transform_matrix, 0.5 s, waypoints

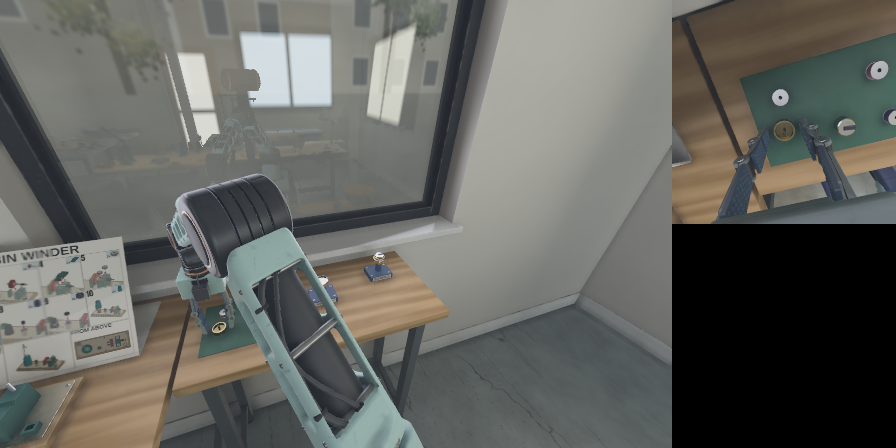R 562 194 33, -1 0 -100, -12 -99 0, 52. Base. Camera 3 97 592, 80 -37 -48, -42 -91 0
matrix: 0.992 -0.124 -0.007 0.562 -0.124 -0.992 0.000 0.194 -0.007 0.001 -1.000 0.033; gripper: 0.052
base: 0.000 0.000 0.000

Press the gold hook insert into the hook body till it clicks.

matrix: 0.992 -0.124 -0.008 0.562 -0.124 -0.992 0.000 0.194 -0.008 0.001 -1.000 0.033; gripper: 0.025
